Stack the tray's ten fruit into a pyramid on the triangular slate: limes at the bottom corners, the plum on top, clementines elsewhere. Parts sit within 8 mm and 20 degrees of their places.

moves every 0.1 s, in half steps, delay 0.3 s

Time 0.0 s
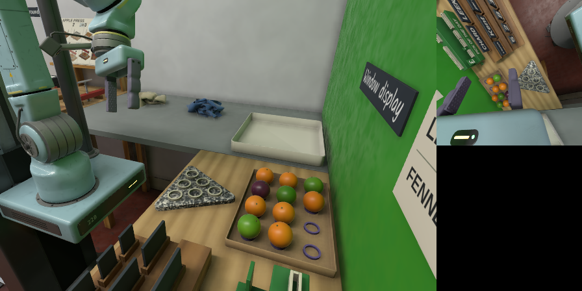C527 R452536352500591458428529563072e378469403

hold
B495500500
B482500500
B466500500
B456500500
B453500499
B461500499
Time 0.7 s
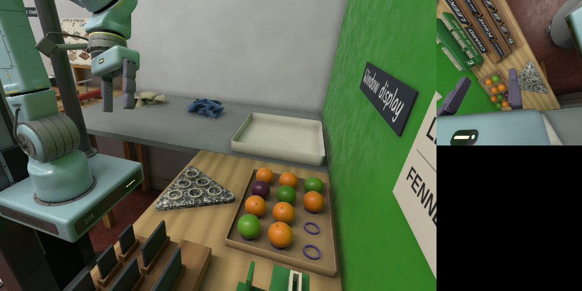C527 R447537353500591458428529563072e376469404

B474500500
hold
hold
hold
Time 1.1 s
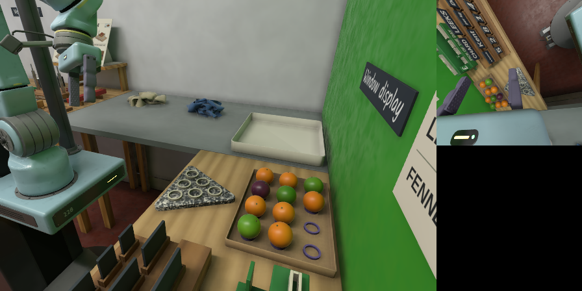C527 R429536360500591458428529563072e358469410

hold
hold
hold
R514508499498494500500
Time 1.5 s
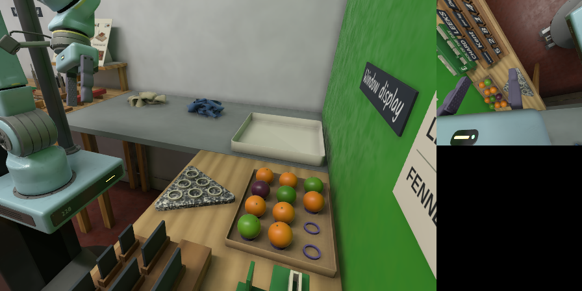C527 R429536360500591458428529563072e356469411

R529516500498486500500
R545526501496478501500
R557532500494472501500
R569538500494468501500
R579544498494464501500
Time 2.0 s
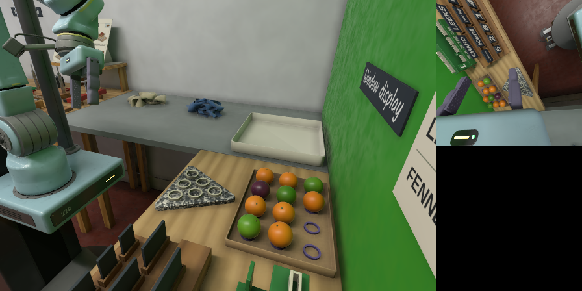C527 R432538360502590457425529559072e358469410

R579546498494462499500
R582546499492462500500
R582546499492462500500
R584546499492462502500
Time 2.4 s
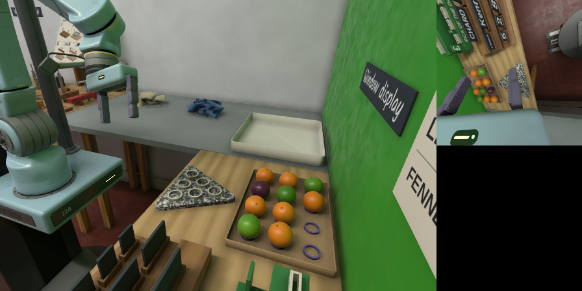C527 R446546360511589455413530539072e369469405

R581546497494462501500
R582546499494462499500
R584546499492462500500
R584546499492462502500
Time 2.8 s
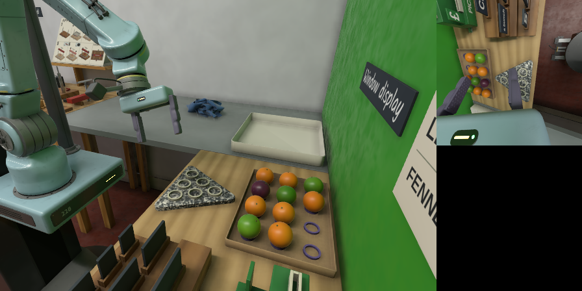C527 R464556359523586455405531511072e384471399

R585546497492460502500
R585544497494462499500
R585546499494462499500
R584546499492462500500
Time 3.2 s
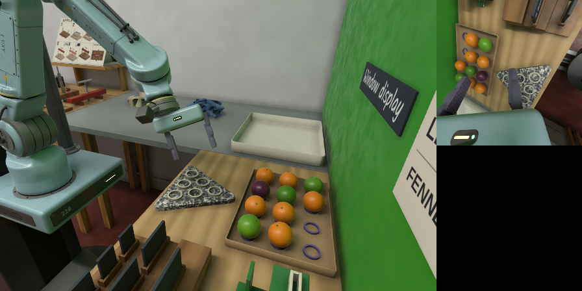C527 R482567359534584459406529482072e400475393

R577544498492464500500
R569540498494468501500
R551530498496476501500
R536522499498484498500
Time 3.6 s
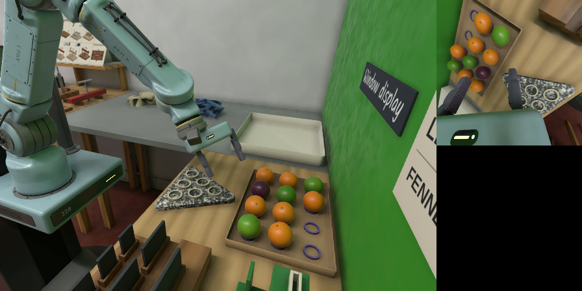C527 R500577359544583465415527455072e415483387

R516510499498492498500
hold
hold
hold
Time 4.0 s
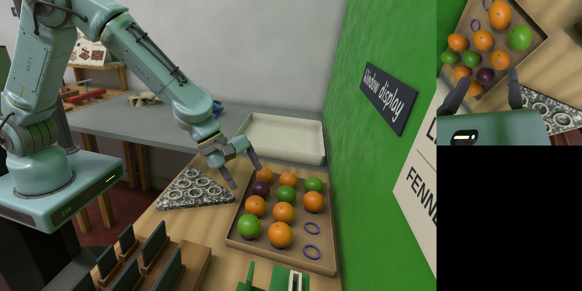C527 R512584359549582471424524439072e424490382

hold
R507522496498502502486
R517544492496502503500
R523562491495502503500
R523562491495502503500
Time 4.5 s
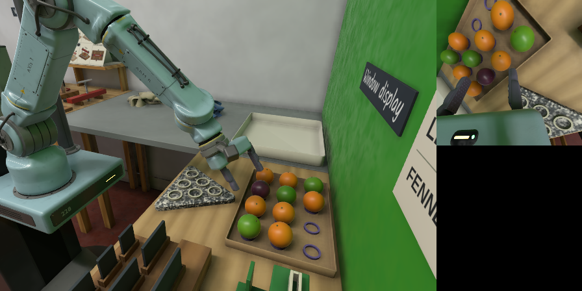C527 R512584358550582472425524438072e425491382

R523556493
R517546494
R512530498
R508520498
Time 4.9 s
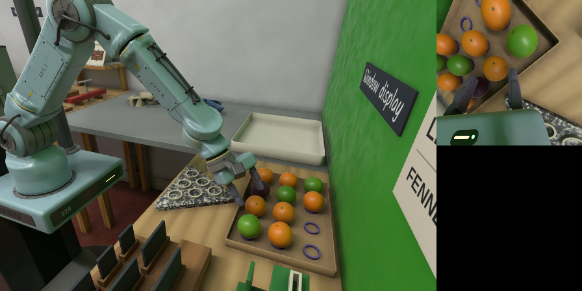C527 R517596357548582468424520439058e434498385

R504508499
R504500501
hold
hold
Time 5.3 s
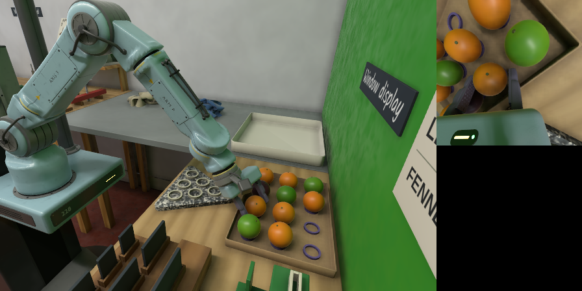C527 R520603356547582468424520439058e440503386

hold
R500500502500500500493
hold
hold
hold
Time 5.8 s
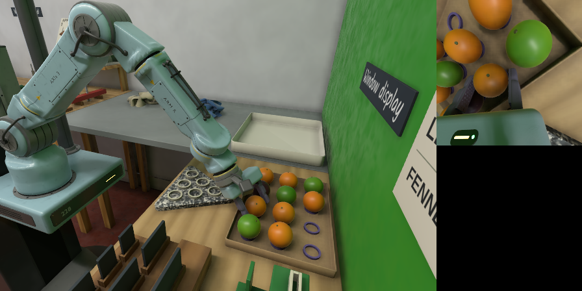C527 R520603356547582468424520439058e440504386

R498500498498500500497
hold
hold
hold
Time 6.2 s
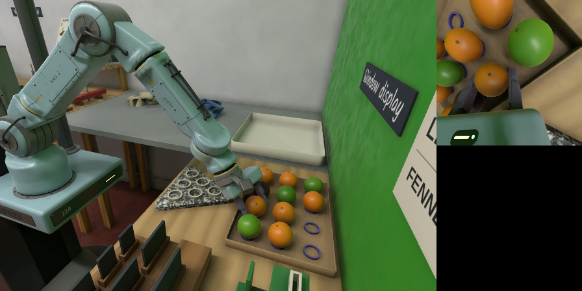C527 R520603356547582468424520438052e440504386

R500484498
R494468501498500500500
R471458510490496500500
R447462521480492502500
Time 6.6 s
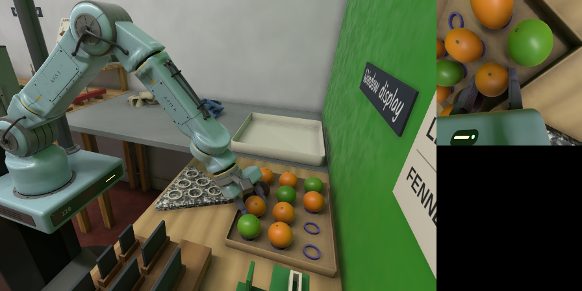C527 R520603356548582467424520438050e440503387

R432466526475492505500e467458588
R426470528473494506500e463460579
R426476528474492503500e462464561
R428480527476490503500e458468543
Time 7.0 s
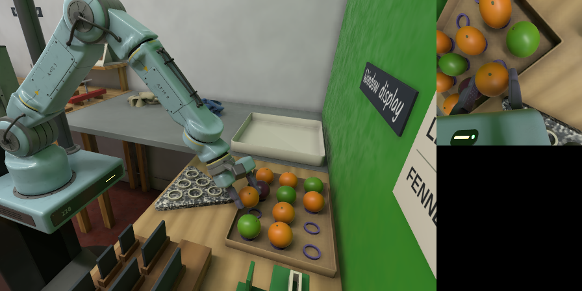C527 R514596358548579463425514435050e435497394

R429484523478490503500e458470523
R427486523478486501500
R433488524482484500500
R447498519485486499500
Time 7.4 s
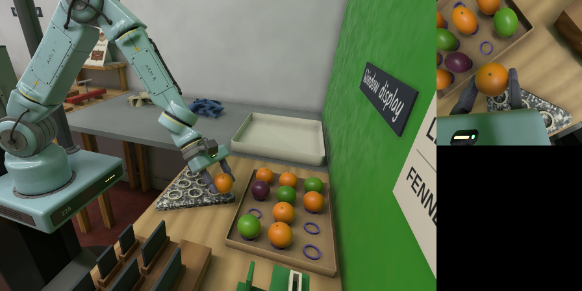C527 R499590364548573451430499429050e427489407

R466504513490492500500
R485504505494496501500
hold
R500500500
